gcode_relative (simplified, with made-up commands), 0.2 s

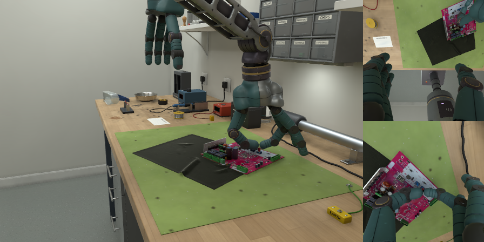R 963 -12 23, 15 3 -99, 91 -41 12, 2, tips 0 -17 208, 37 128 230, 0 13 211, -37 128 231. L 721 222 300, 0 0 -100, 0 -100 0, 202, tips 0 120 232, 37 -117 234, 0 -117 234, -37 -117 234. Camera 420 -761 353, 33 91 -26, 94 -34 0

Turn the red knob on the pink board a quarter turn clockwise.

T1 G91 G1 X0.4 Y-0.2 Z7.1 A0.0 B0.0 C0.0 S12.7
T1 M100 (thumb) 0.0 -5.4 -0.1
T1 M100 (index) 0.0 14.7 -7.5
T1 M100 (middle) 0.0 6.6 0.0
T1 M100 (ring) 0.0 14.5 -7.8
